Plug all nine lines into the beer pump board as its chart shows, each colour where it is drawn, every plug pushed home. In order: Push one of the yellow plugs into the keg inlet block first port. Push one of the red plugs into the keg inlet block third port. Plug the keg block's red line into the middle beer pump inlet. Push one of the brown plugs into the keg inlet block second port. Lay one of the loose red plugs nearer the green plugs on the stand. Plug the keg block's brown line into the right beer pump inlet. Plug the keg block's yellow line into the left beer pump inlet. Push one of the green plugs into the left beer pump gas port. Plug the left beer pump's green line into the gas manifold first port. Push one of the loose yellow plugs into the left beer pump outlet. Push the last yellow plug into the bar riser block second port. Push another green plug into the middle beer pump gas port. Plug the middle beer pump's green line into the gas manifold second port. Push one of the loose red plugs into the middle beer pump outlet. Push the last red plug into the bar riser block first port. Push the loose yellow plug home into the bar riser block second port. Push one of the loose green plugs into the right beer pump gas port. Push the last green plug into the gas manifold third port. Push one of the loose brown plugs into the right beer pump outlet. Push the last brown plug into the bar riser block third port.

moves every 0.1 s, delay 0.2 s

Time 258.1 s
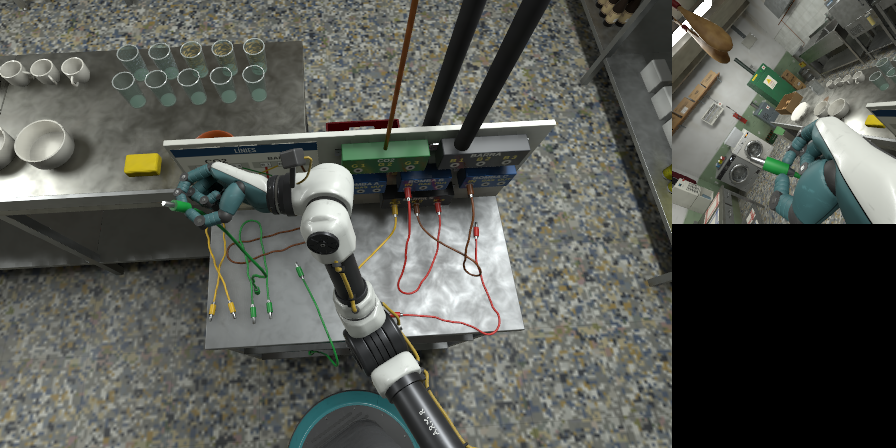C569 R440641306419507442443510581003t518534606i518558608m506546563r490544556l478542550e516698265

hold
hold
hold
hold
hold
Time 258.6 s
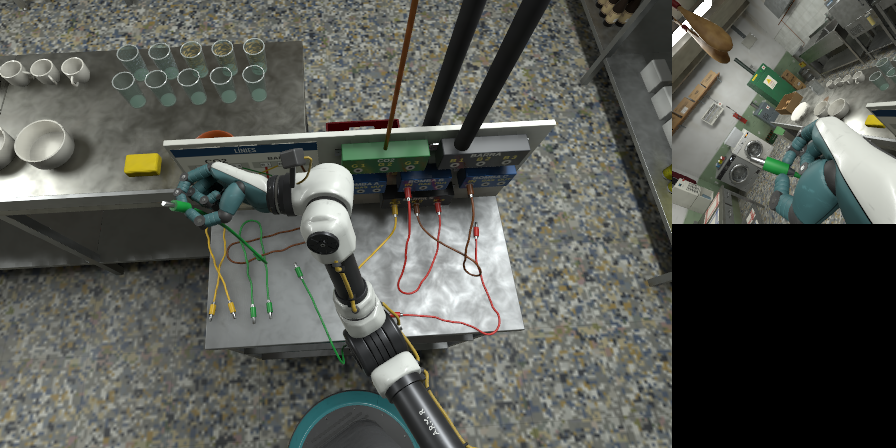C569 R440641306419507442443510581003t518534606i518558608m506546563r490544556l478542550e516698265

hold
hold
hold
hold
hold
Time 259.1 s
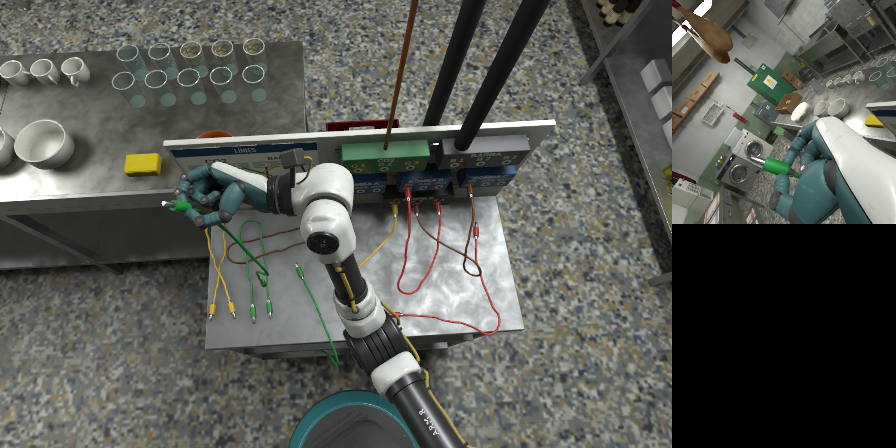C569 R440641306419507442443510581003t518534606i518558608m506546563r490544556l478542550e516698265

hold
hold
hold
hold
hold
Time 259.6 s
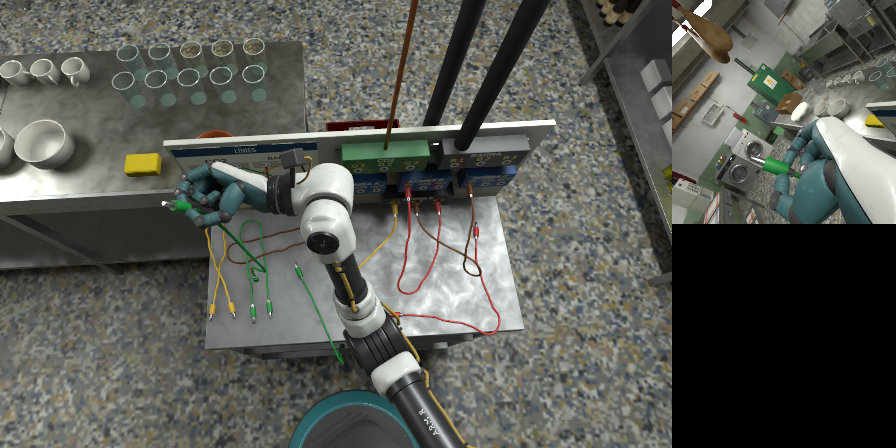C569 R440641306419507442443510581003t518534606i518558608m506546563r490544556l478542550e516698265

hold
hold
hold
hold
hold
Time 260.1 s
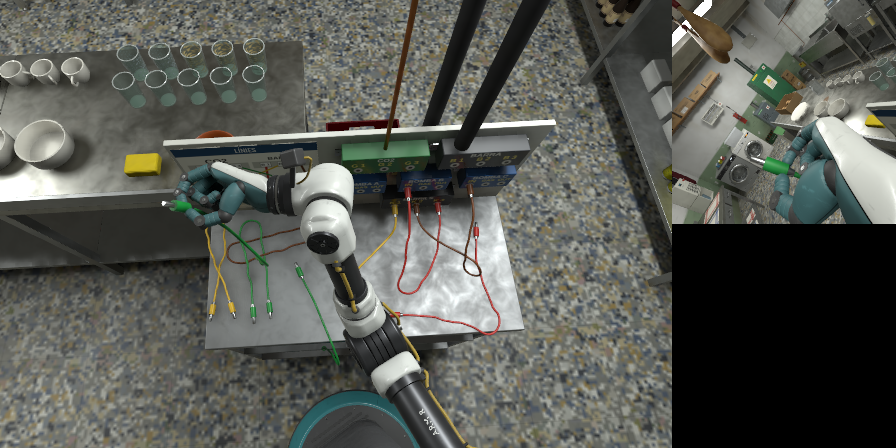C569 R440641306419507442443510581003t518534606i518558608m506546563r490544556l478542550e516698265

hold
hold
hold
hold
hold
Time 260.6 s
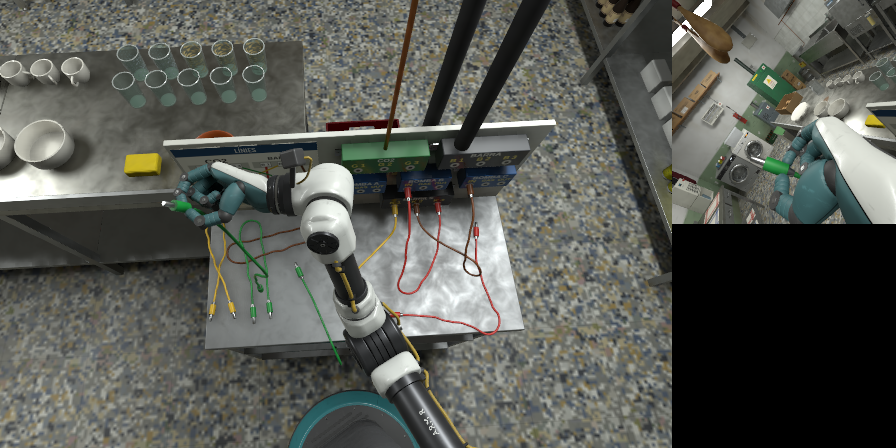C569 R440641306419507442443510581003t518534606i518558608m506546563r490544556l478542550e516698265

hold
hold
hold
hold
hold
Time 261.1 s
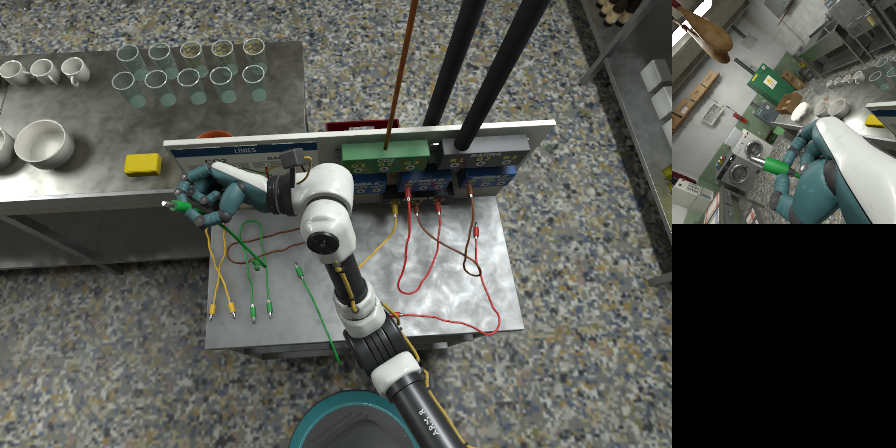C569 R440641306419507442443510581003t518534606i518558608m506546563r490544556l478542550e516698265

hold
hold
hold
hold
hold
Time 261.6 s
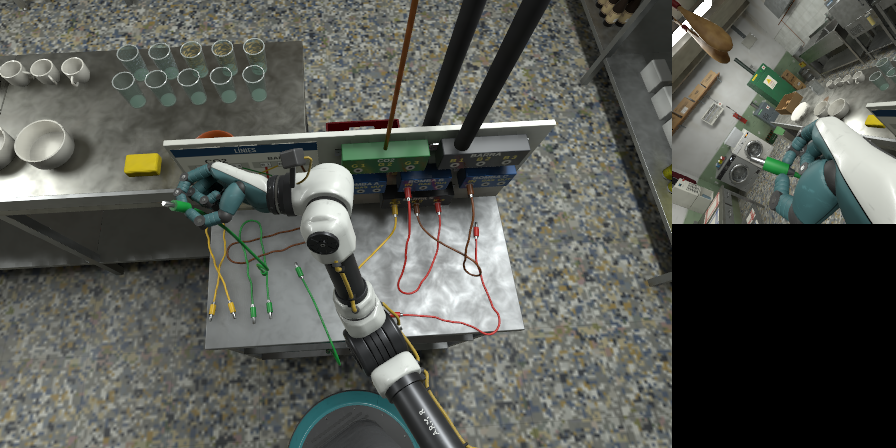C569 R440641306419507442443510581003t518534606i518558608m506546563r490544556l478542550e516698265

hold
hold
hold
hold
hold
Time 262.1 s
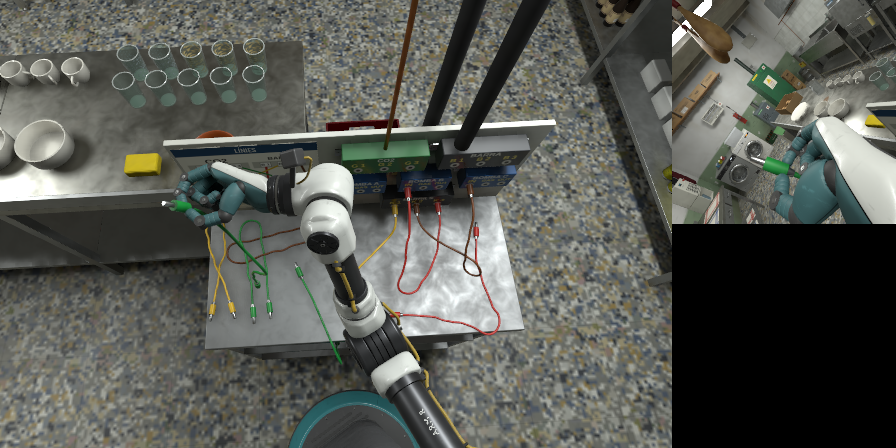C569 R440641306419507442443510581003t518534606i518558608m506546563r490544556l478542550e516698265

hold
hold
hold
Rt501510495
hold
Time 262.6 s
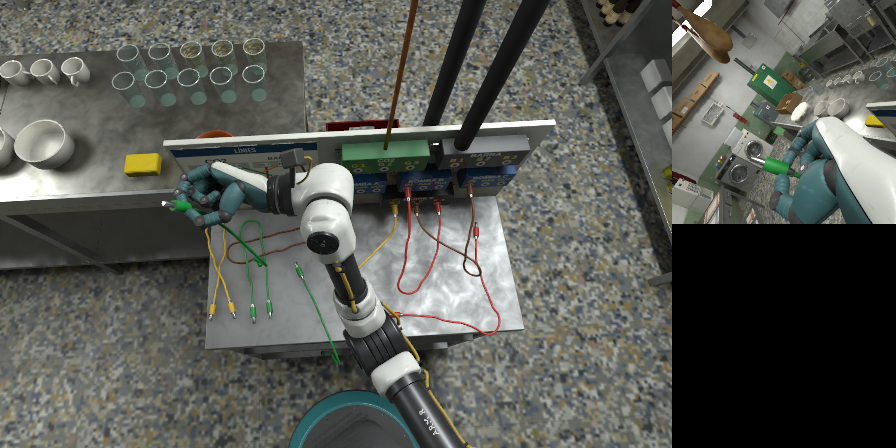C569 R440641306419507442443510581003t518534606i518558608m506546563r490544556l478542550e516698265

hold
hold
hold
hold
hold
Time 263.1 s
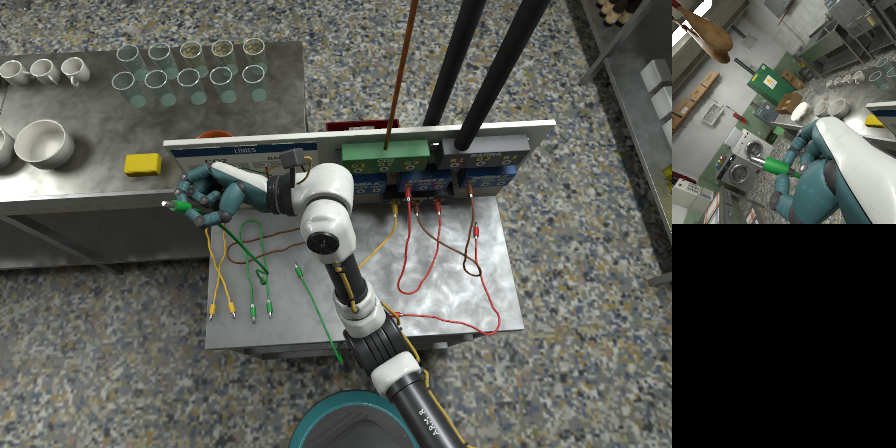C569 R440641306419507442443510581003t518534606i518558608m506546563r490544556l478542550e516698265

hold
hold
hold
hold
hold
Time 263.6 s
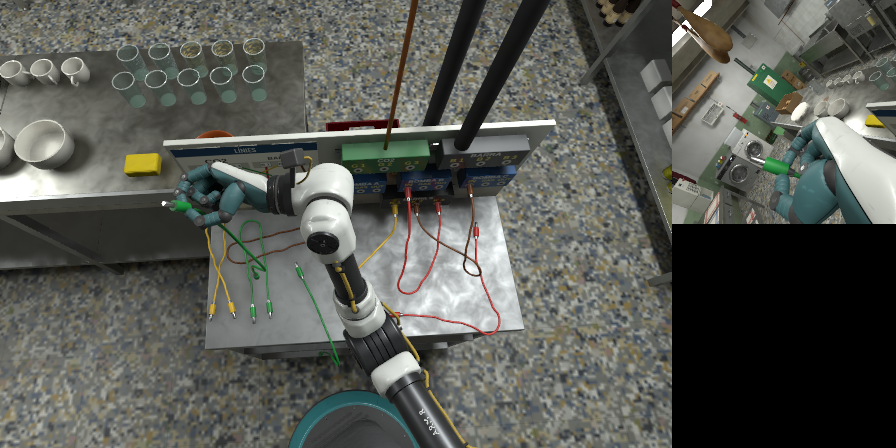C569 R440641306419507442443510581003t518534606i518558608m506546563r490544556l478542550e516698265

hold
hold
hold
hold
hold
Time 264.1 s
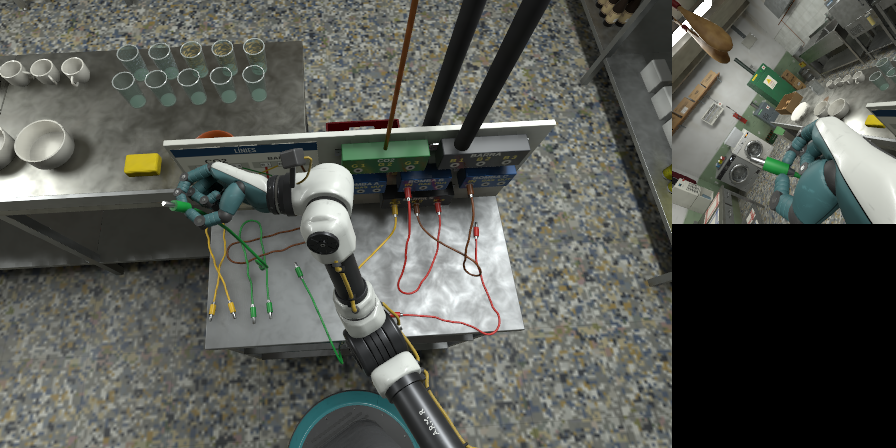C569 R440641306419507442443510581003t518534606i518558608m506546563r490544556l478542550e516698265

hold
hold
hold
R500502498499501499500
R501506498498501498500
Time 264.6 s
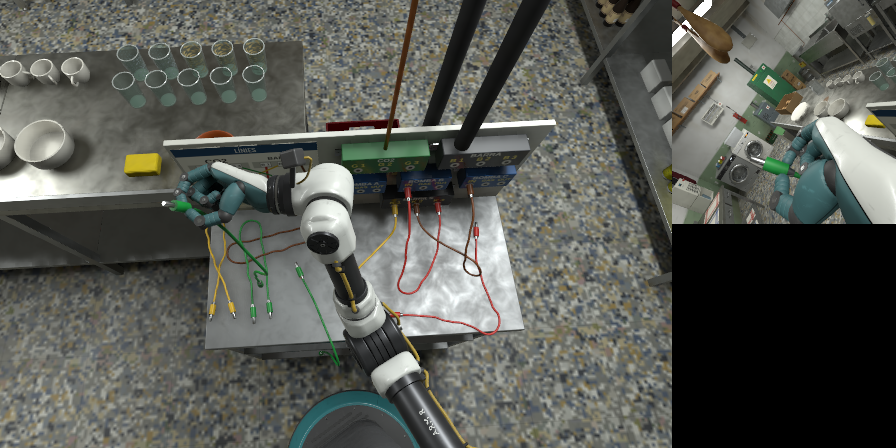C569 R440641306419507442443510581003t518534606i518558608m506546563r490544556l478542550e516698265

R502510498496502498500
R502511498496502498500
R503513498495502497500
R503514498495502497500
R503513498495503497500
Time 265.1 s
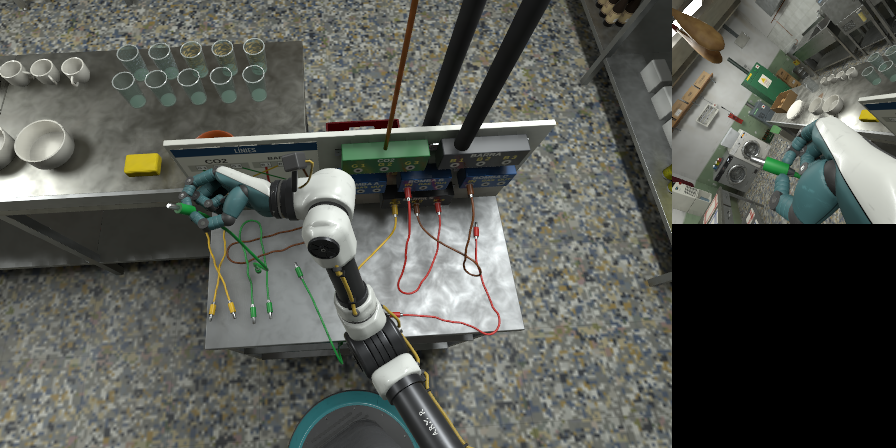C569 R441646306418506444445516582003t518534606i518558608m506546563r490544556l478542550e516702263

R504514499495503497500
R504513499495503497500
R505514499495503497500
R505513499495503497500
R505512499495503498500
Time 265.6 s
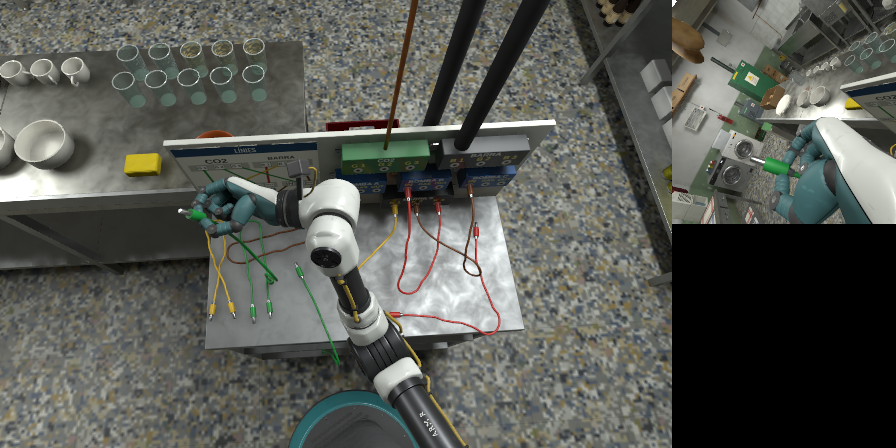C569 R443653307415505447450526583003t518534606i518558608m506546563r490544556l478542550e518707261

R505511499495503498500
R506512499495503497500
R511518500493505496500
R517527502489507494500
R527536504485511492500
